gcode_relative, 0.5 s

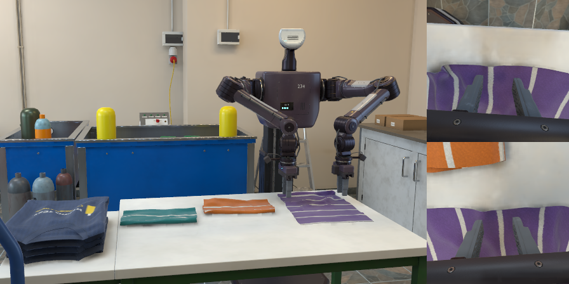R 429 -118 842, 0 0 -100, -100 1 0, 40. L 440 122 842, 0 0 -100, 100 -2 0, 40. Base. Camera 2186 -712 1349, -97 16 -16, 16 99 0

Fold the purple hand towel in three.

T1 G91 G1 X1.6 Y-0.1 Z-0.6
T2 G91 G1 X1.1 Y-1.0 Z-0.9
